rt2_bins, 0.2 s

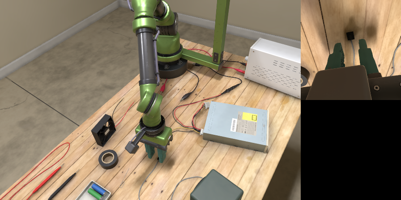R 417 245 795, 6 4 -100, -17 98 3, 28. Camera 704 532 1444, -51 -49 -71, -61 79 -11

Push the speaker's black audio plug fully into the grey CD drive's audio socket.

0 132 131 118 122 138 128 179
